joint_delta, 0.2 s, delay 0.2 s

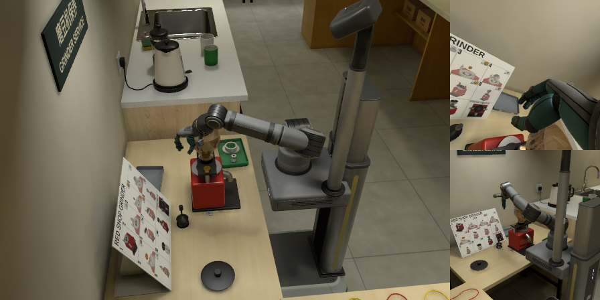R joints 87 -64 70 101 45 61 21, 488 110 344, 10 -6 -99, 80 -58 12, 24, tips 13 21 104, 20 57 106, 5 57 105. Torso joints 507. Base. Camera 433 1270 1252, -6 -78 -62, -100 8 -1

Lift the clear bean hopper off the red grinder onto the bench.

R364405379626311558685499t500500500i499501499m500500500 B500500500
